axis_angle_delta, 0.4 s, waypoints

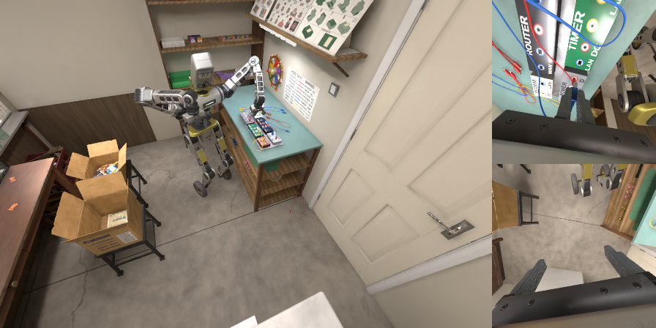R 370 -282 1193, 0 0 -100, 0 100 0, 110. L 242 356 962, -40 16 -90, -37 -93 0, 11. Base. Camera 1194 -724 1882, -47 49 -73, 71 71 2

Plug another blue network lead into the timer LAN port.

right position: 0.0 0.0 -0.1; rotation: 0.76 0.64 -0.11 0.1
left position: -0.6 -0.4 -7.5; rotation: 0.37 0.91 -0.21 7.1; gripper: 0.0
base: 0.0 0.0 0.0
